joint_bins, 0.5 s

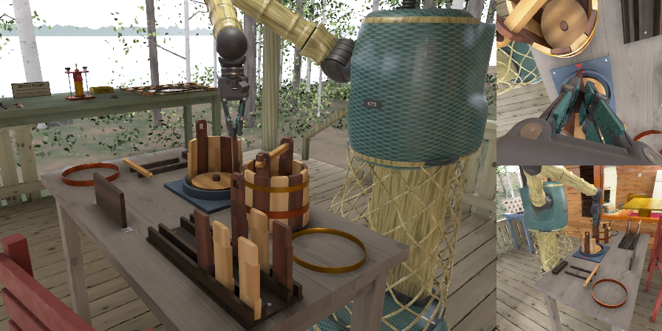R joints 135 41 43 121 -65 -63 2, 617 -181 1006, -2 2 -100, 84 -54 -3, 11. Torso joints 623. Base. Camera 1326 687 1271, -63 -71 -32, -75 66 1

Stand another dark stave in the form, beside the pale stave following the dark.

142 149 108 158 109 134 150 1 127 128 128 128
